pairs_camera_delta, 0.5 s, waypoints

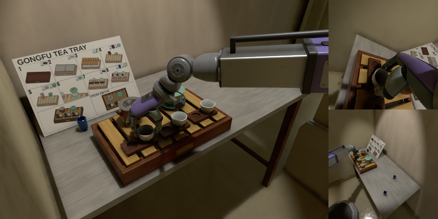R -60 66 709, 2 80 60, -100 6 -5, 44, tips 15 15 122, 24 74 123, 6 74 123, -8 29 64, -17 31 57. Base. Camera 575, -3 -82 -58

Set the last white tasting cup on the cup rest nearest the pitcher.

position x=+0 y=+3 z=+2 grip=+2 thumb thumb_x=+0 thumb_y=-1 thumb_z=+0 index index_x=+0 index_y=+1 index_z=+0 middle middle_x=+0 middle_y=+1 middle_z=+0 ring ring_x=-1 ring_y=+0 ring_z=+0 little little_x=-1 little_y=+0 little_z=+0 | base forward=+0 left=+0 turn_left=+0.0
